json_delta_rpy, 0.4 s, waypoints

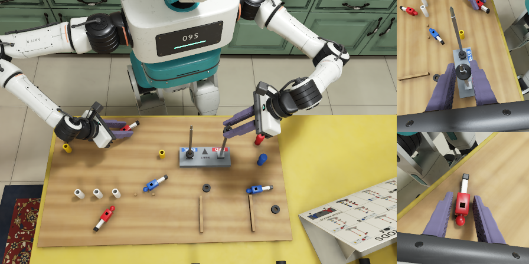R 210 -260 35, -21 58 -79, 94 34 0, 36. L 413 35 253, -21 -58 -79, -94 34 0, 27. Base. Camera 766 -221 1103, -39 18 -90, 32 95 5

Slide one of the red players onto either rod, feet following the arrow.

{"right": {"position": {"x": 0.2, "y": 0.3, "z": -1.9}, "rotation": {"roll": -0.2, "pitch": -0.2, "yaw": -0.1}, "grip": 0.00}, "left": {"position": {"x": 0.2, "y": -0.2, "z": -89.2}, "rotation": {"roll": -0.8, "pitch": 0.3, "yaw": 0.0}, "grip": 0.01}}
